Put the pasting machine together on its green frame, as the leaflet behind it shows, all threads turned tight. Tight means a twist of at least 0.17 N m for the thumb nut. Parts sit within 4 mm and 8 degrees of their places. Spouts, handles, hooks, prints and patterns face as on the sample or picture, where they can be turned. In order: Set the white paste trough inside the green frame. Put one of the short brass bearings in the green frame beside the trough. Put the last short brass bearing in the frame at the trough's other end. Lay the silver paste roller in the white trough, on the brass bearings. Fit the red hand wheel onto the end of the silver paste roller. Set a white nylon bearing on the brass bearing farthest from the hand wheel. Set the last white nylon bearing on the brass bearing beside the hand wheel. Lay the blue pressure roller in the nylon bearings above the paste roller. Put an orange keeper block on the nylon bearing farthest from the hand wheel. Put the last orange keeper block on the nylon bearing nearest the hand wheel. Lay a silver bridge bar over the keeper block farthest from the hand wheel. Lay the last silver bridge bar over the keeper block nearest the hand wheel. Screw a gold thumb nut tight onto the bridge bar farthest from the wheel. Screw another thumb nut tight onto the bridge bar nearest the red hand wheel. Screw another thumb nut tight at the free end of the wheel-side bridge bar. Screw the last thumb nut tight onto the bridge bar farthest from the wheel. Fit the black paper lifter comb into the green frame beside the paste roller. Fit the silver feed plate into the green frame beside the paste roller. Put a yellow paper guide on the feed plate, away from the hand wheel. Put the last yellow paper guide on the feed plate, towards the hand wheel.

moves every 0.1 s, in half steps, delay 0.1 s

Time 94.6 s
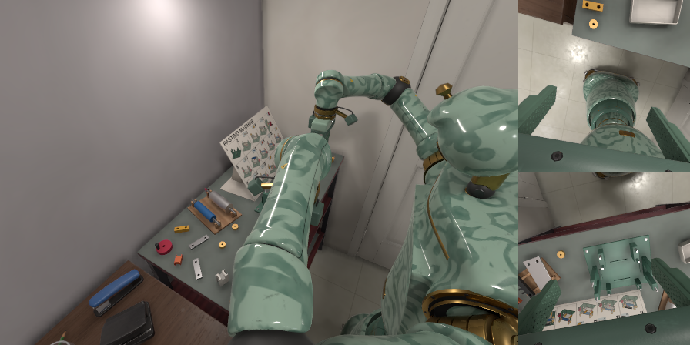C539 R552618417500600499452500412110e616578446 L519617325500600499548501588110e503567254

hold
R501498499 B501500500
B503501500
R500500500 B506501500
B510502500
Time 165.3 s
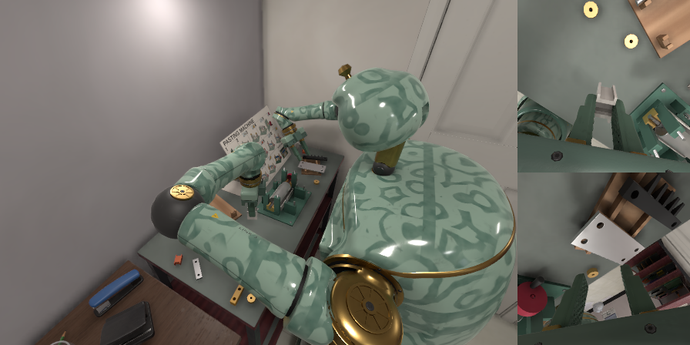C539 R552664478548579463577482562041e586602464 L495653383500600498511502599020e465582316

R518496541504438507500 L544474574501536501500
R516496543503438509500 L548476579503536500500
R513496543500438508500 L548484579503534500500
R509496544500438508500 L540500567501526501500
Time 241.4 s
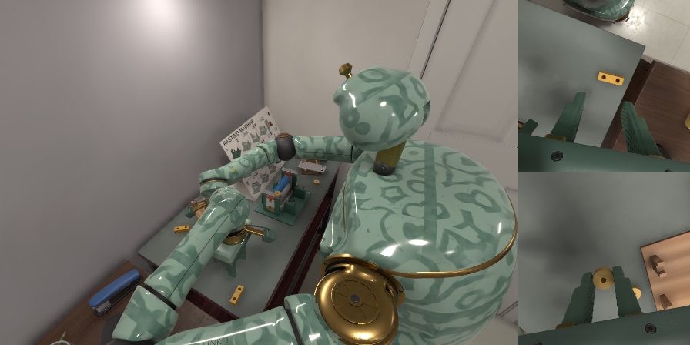C539 R468667374500600499437501577023e522614422 L484650331500600500460500408044e455605265

R557466570500464500500e548478573
R555474569499462499500e552484569
R553480566500464497500e553482560
R551482565501464499500
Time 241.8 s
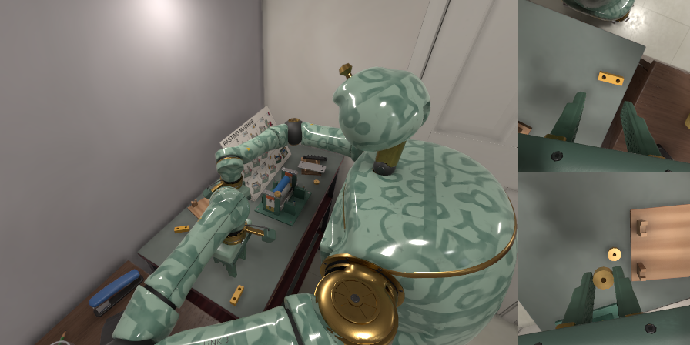C539 R479659389500600499419500559023e532608438 L485650331500600500460500408044e455605265

R550482563501462499500
R550482560501462499500
R547482560500464500500
R546484559499464499500
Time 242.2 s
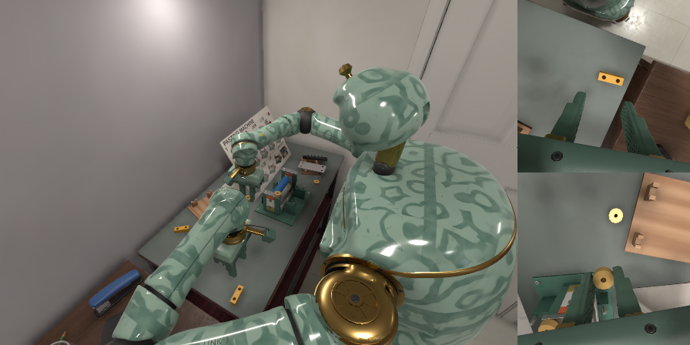C539 R490655402500600500406500534023e545603449 L485650331500600500460500408044e455605265

R546482559500464497500
R548482559501464499500
R548482559500462500500
R547482560500462500500
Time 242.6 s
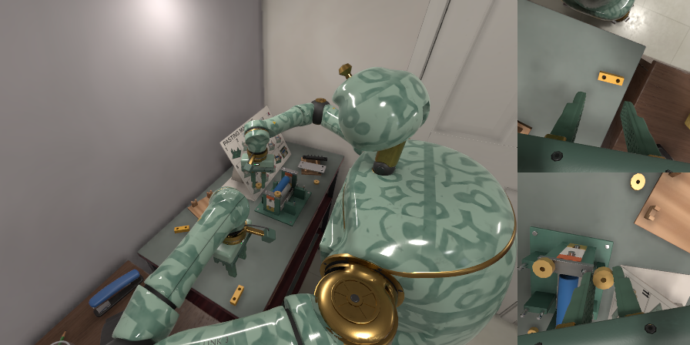C539 R500652415501600499400501508023e558599457 L485650331500600500460500408044e455605265

R548480562500464500500
R551480565501464499500
R554480567501464499500
R558486572501464499500
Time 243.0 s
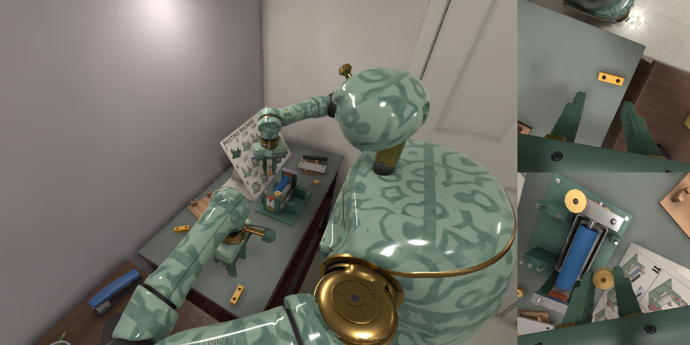C539 R510648428500600499402500480023e574595462 L485650331500600500460500408044e455605265

R558492572500466500500
R550506563500472500500
R537520547501478499500
R521528527501486499500
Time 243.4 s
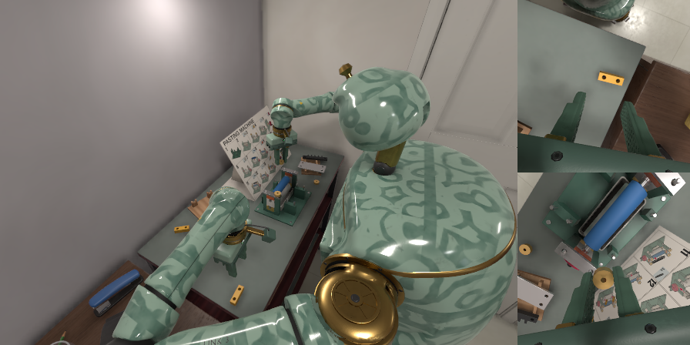C539 R522647443500600498410499457023e591594464 L485650331500600500460500408044e455605265

R510528510501492499500
R503518503
hold
R500498500
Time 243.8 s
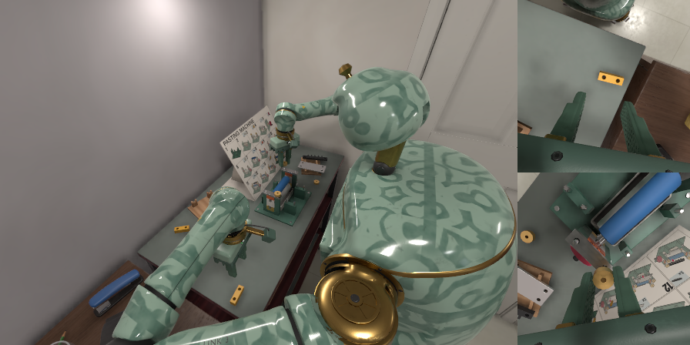C539 R525652447501600499413500450023e595596464 L485650331500600500460500408044e455605265

hold
R501498499
R501502499
R501506499
R500510500
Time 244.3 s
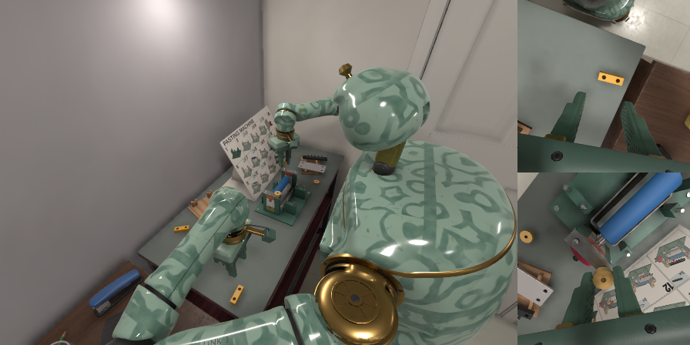C539 R525653447501600499413500450023e595596464 L485650331500600500460500408044e455605265

R500510500
R500510500
R501510499
R501508499
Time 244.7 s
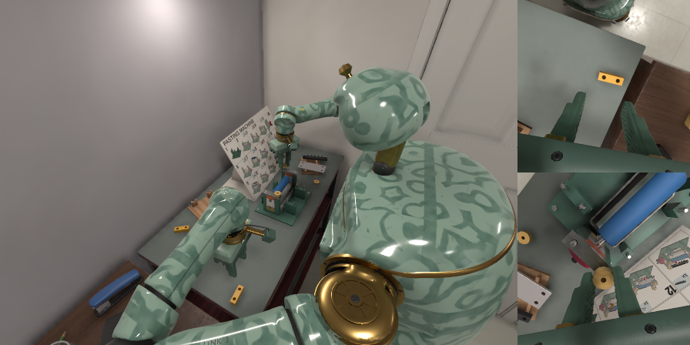C539 R525655447501600499413500450023e595597464 L485650331500600500460500408044e455605265

hold
hold
R500500500500550500500
R501500501500600500500
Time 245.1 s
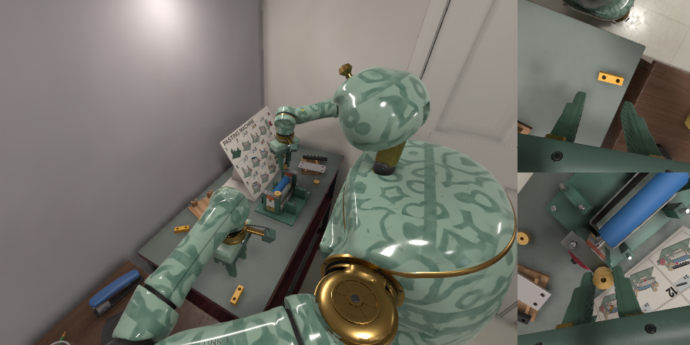C539 R525656447501600499411500454023e595597464 L485650331500600500460500408044e455605265

R501500501500618500500
R501500501500618500500
R500500500500620500500
R500500500500620500500
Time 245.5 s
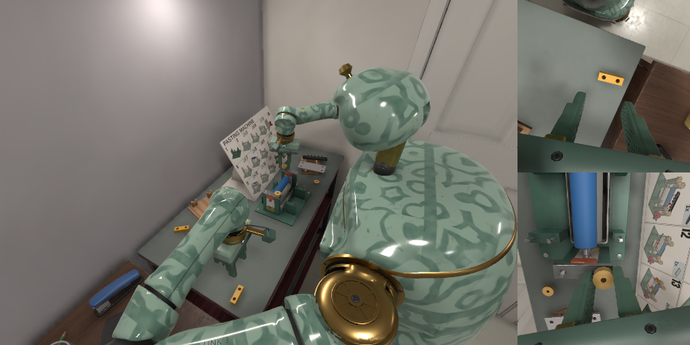C539 R525656447500600499408501538023e595599464 L485650331500600500460500408044e455605265

R500500500500618500500
R500500500500618500500
R500500500500620500500
R500500500500620500500
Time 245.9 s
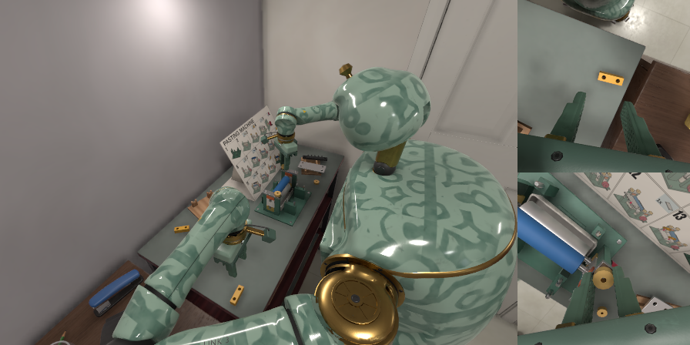C539 R525656447500600499472501596023e596602464 L485650331500600500460500408044e455605265

R500500500500620500500
R500500500500620500500e500502500
R500500500500620500500
R500500500499620499500
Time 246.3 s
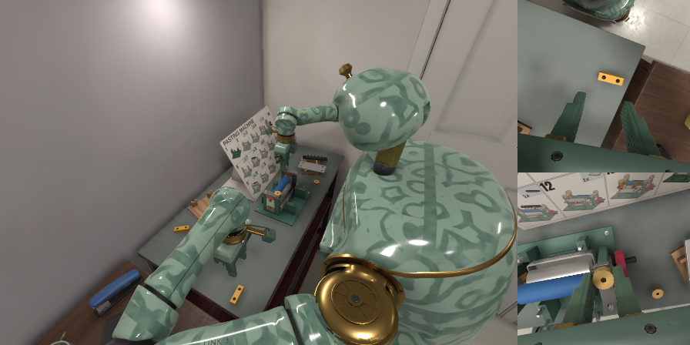C539 R525656446500600499557501582023e596603463 L485650331500600500460500408044e455605265

R500500500499618499500
R499500501500618500500
R499500501500620500500
R499500501500612500500
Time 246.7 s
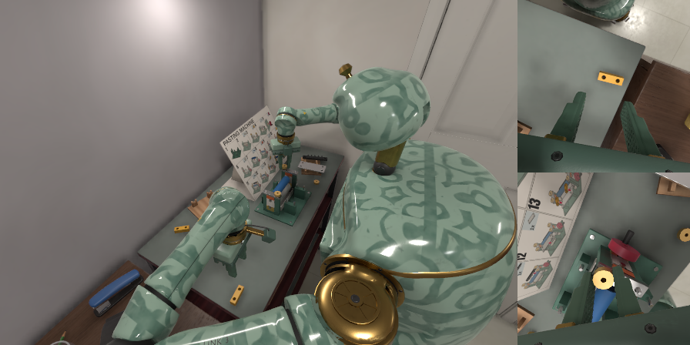C539 R525656446500600500600500507023e595605463 L485650331500600500460500408044e455605265

R500500500500570500500
R501500501500518500510
R501498501500454500509
R501498501500406500500
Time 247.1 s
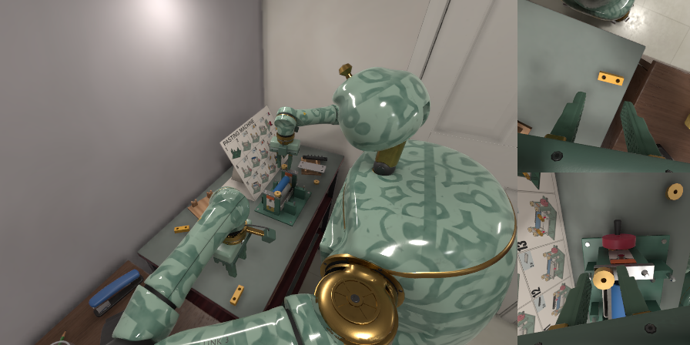C539 R525656447500600500596500471033e595607463 L485650331500600500460500408044e455605265

R500498500500384500500
R500498500500380500500
R501498499500380500500
R501498499500380500500
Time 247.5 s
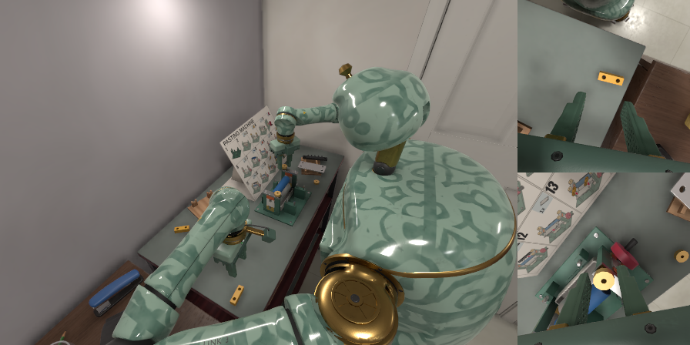C539 R525656447500600500585500553032e595605463 L485650331500600500460500408044e455605265

R501498499500380500500
R500500500500382500500e504484501
R500500500500382500500
R501498501500380500500
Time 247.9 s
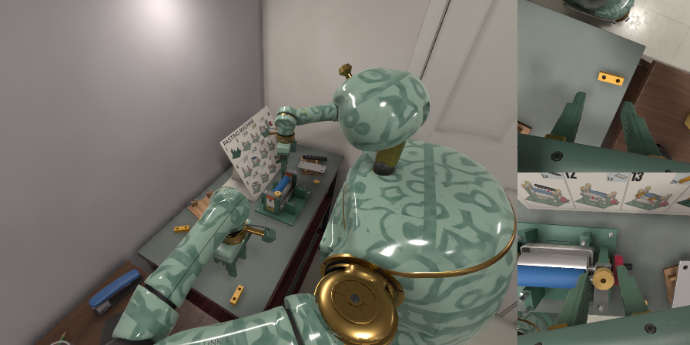C539 R525656447500600499512501599032e595603464 L485650331500600500460500408044e455605265

R500498500499380501500
R501498499500380500500
R501498499500382500500
R500500500500380500500
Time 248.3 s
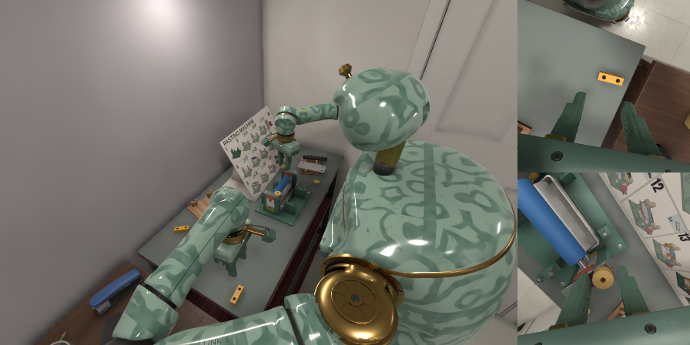C539 R525656447500600499430501571032e595601464 L485650331500600500460500408044e455605265

R500500500500380500500
R500498500500382500500
R500498500500382500500
R500500500500388500500
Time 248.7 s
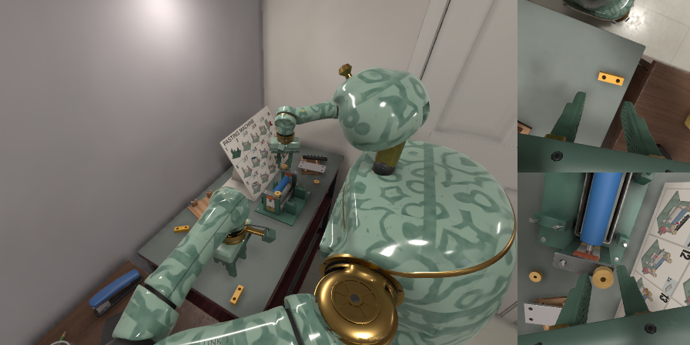C539 R525656447500600499400500491032e595599464 L485650331500600500460500408044e455605265

R501500499500430500500
R501498499500482500483
R501498499500546500500
R500500500500596500500e500500500
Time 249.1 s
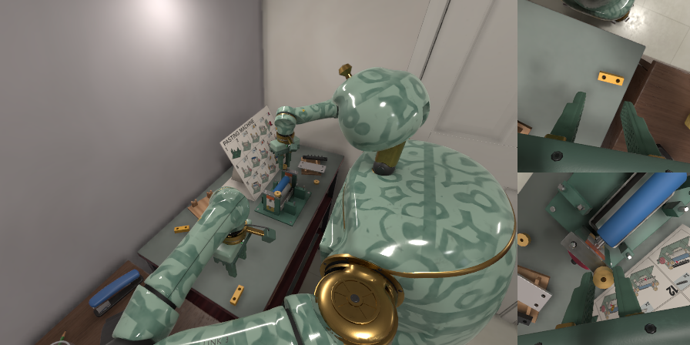C539 R525656447500600499410500456023e595598464 L485650331500600500460500408044e455605265

R500500500500616500500
R500500500500618500491
R500498500500620500500
R500498500500620500500
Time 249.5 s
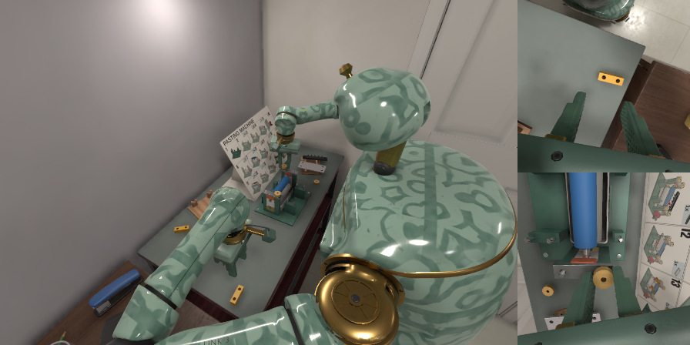C539 R525656447500600499408501538023e595599464 L485650331500600500460500408044e455605265

R500498500500620500500
R500498500500618500500
R500498500500620500500
R500498500500620500500
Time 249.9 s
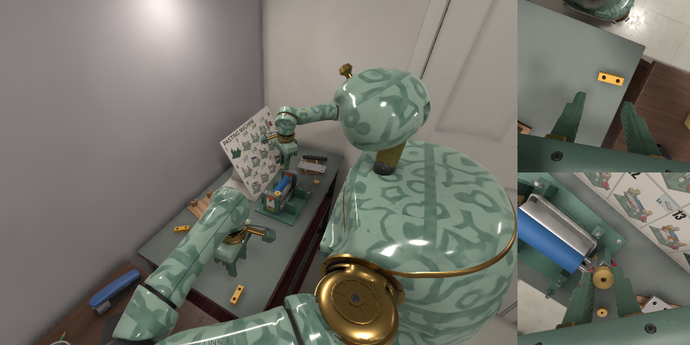C539 R525656447500600499472501596023e595601464 L485650331500600500460500408044e455605265

R500498500500620500500
R500498500500620500500e500502500
R499498501500620500500
R499498501500620500500
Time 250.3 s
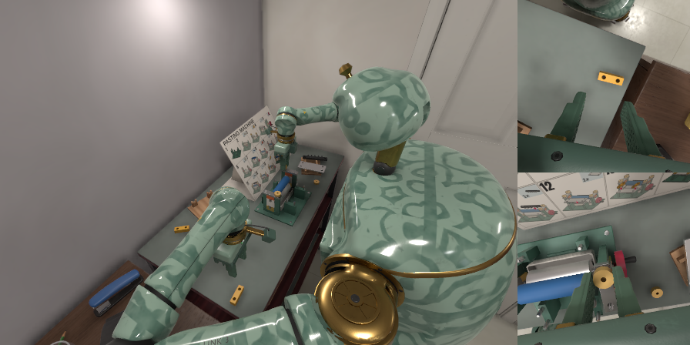C539 R525656446500600500557500582023e595603463 L485650331500600500460500408044e455605265

R499498501500618500500
R499498501500618500500
R499498501500620500500
R499498501500612500500
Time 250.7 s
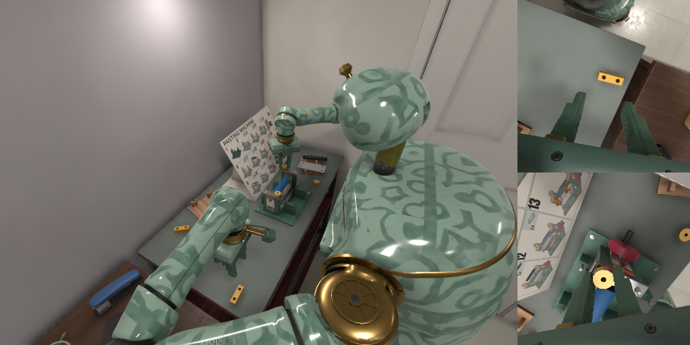C539 R525656446500600500600500507023e595605463 L485650331500600500460500408044e455605265

R499498501500570500500
R500498503500526500500
hold
hold
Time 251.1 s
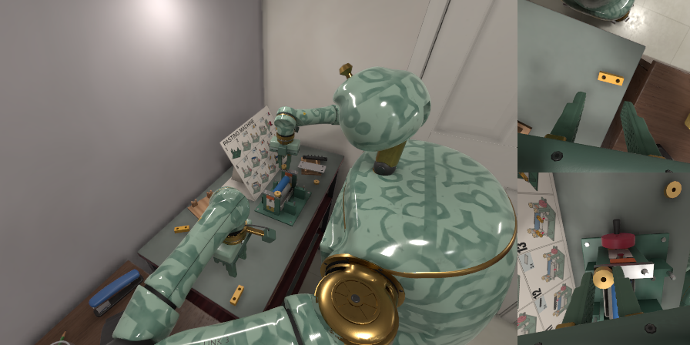C539 R525656446500600500594500465023e595607463 L485650331500600500460500408044e455605265

R500500500500500500500
hold
hold
hold
R500500500500500500500
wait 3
R500500500500490500510
R500498500500448500509
R501498501500404500500
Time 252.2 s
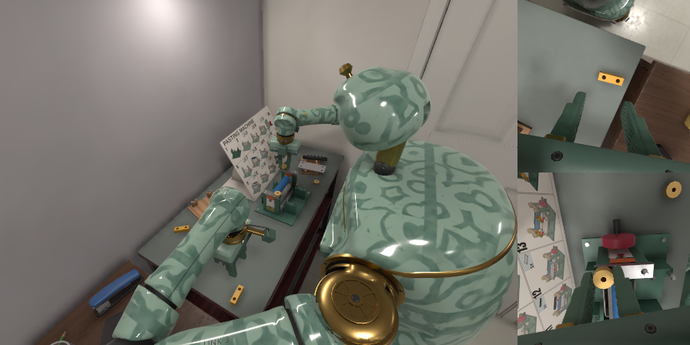C539 R525656446500600500594500467029e595607463 L485650331500600500460500408044e455605265

R501498501500384500500
R500498500500382500500
R501498499500382500500
R501500499499380501500
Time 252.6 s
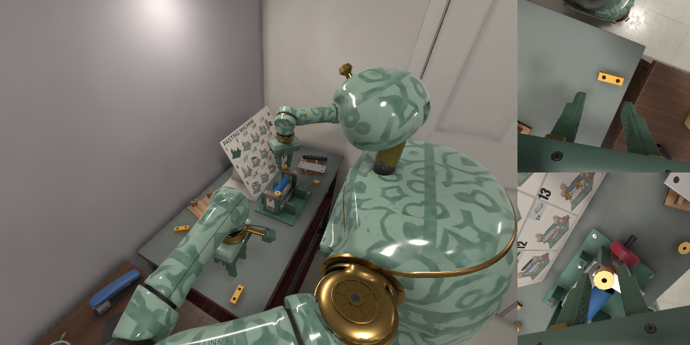C539 R525656447500600500590500543032e595605463 L485650331500600500460500408044e455605265

R501500499499380501500
R503498500500380500500
R501498501501380501500
R500500500500382500500
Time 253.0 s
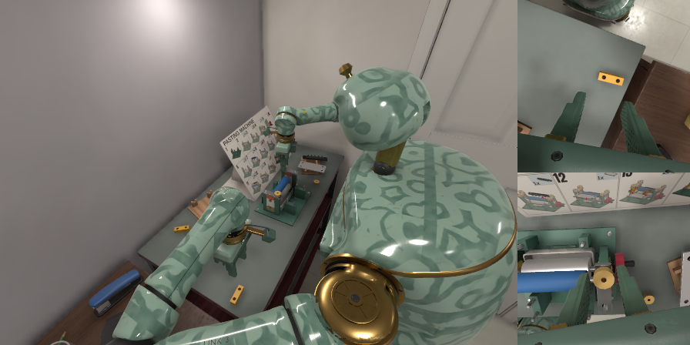C539 R525656447500600499523501597032e595603463 L485650331500600500460500408044e455605265

R500500500500382500500
R500498500500380500500
R500498500500380500500
R500498500500382500500
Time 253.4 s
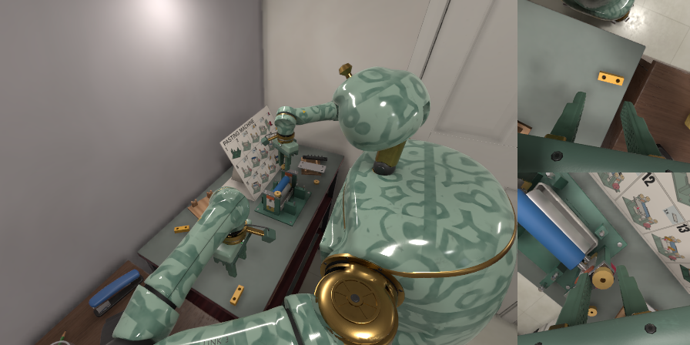C539 R525656447500600499438501579032e595602464 L485650331500600500460500408044e455605265

R501500499500382500500
R501498499500380500500e500484500
R500498500500380500500
R500498500500388500500
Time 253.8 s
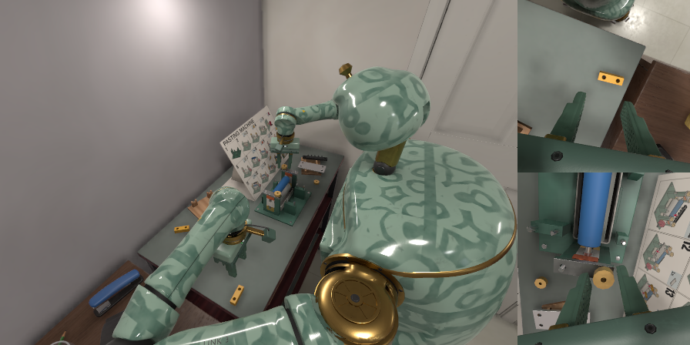C539 R525656447500600499400500501032e595599464 L485650331500600500460500408044e455605265

R500500500500430500500
R500500500500484500483
R501500499500546500500
R501500499500594500500
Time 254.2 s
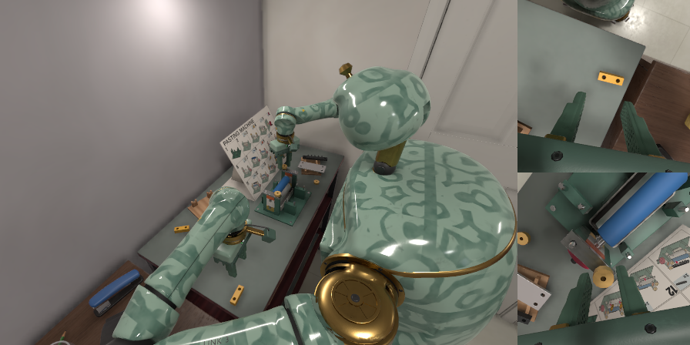C539 R525656447500600499412500452023e595598464 L485650331500600500460500408044e455605265

R501500499500616500500
R501500499500620500492
R500498497500620500500
R500498497500620500500
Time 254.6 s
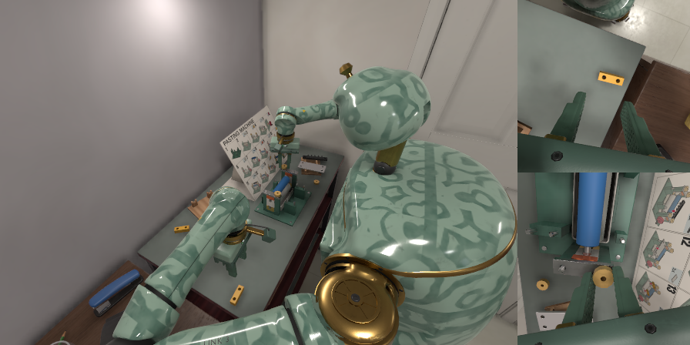C539 R525656447500600499404500528023e595600464 L485650331500600500460500408044e455605265

R500498497500620500500
R499498499500618500500e500502500
R499498499500618500500
R499498499500620500500
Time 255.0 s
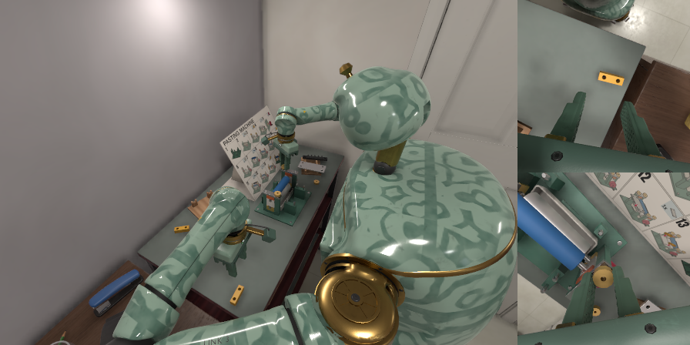C539 R525656447500600499462501592023e595602464 L485650331500600500460500408044e455605265

R497498500500620500500
R497498500500618500500
R497498500500620500500
R497498500500620500500
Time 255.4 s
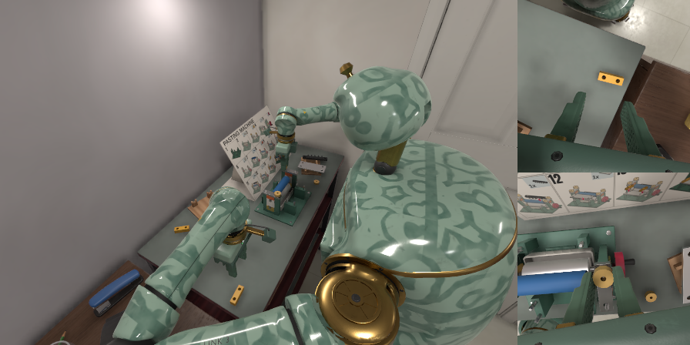C539 R525656446500600499548500588023e595604463 L485650331500600500460500408044e455605265

R499498501500620500500
R499498501500620500500
R499498501500620500500e497504500
R499498501500610500500
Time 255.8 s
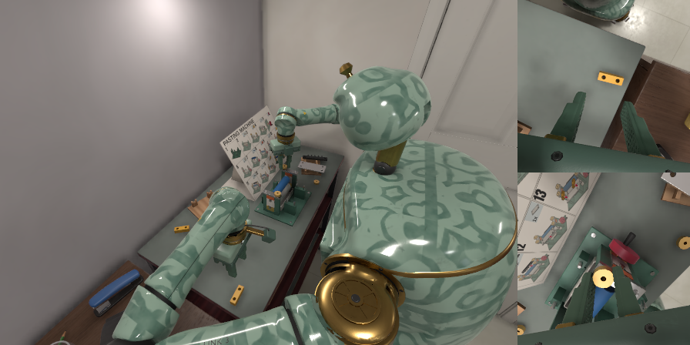C539 R525656446500600499598500518023e595606463 L485650331500600500460500408044e455605265

R499498501500570500500
R500498503500518500510
R500498503500454500509
R501498501500406500500
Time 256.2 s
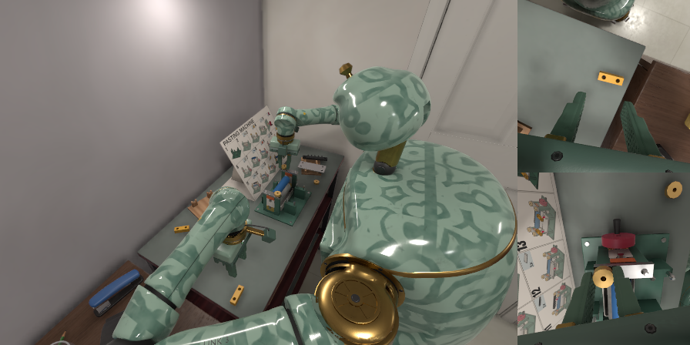C539 R525656446500600500594500467029e595607463 L485650331500600500460500408044e455605265

R501500499500384500500
R501498499500380500500
R501498499500380500500
R500498500500380500500
